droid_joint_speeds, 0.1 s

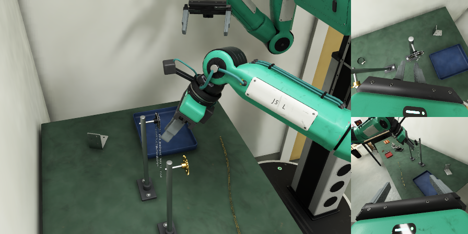R joints -7 2 8 143 59 -95 143, 399 -127 1113, 41 78 -48, 87 -49 -5, 110. L joints 45 43 -57 112 41 -74 -156, 613 177 1033, 50 -18 -85, -52 -84 -13, 24. Torso joints 802. Camera 811 765 1583, -26 -73 -63, -94 33 1

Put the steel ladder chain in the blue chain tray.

[0.00, 0.00, 0.00, 0.00, 0.00, 0.00, 0.00, 0.00, 0.00, -0.11, -0.06, -0.22, -0.03, 0.10, -0.06, 0.78, 0.000]
